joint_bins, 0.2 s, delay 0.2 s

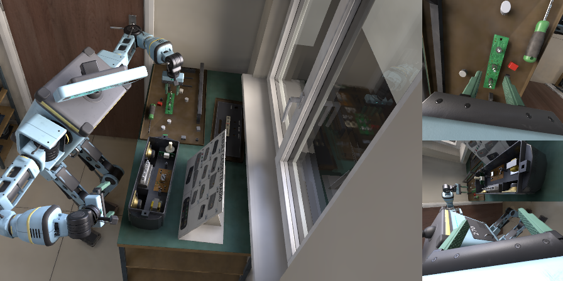R joints 108 89 -66 110 149 -80 -3, 394 -327 232, -5 85 -52, 37 -47 -80, 108. L joints 125 109 -89 134 -87 94 -44, 287 469 96, -1 -1 -100, -94 -34 1, 47. Torso joints 335. Base. Camera 877 -946 1461, -15 65 -75, 92 36 13

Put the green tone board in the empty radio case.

128 128 128 128 128 128 128 251 126 129 125 131 123 124 132 66 128 128 128 128
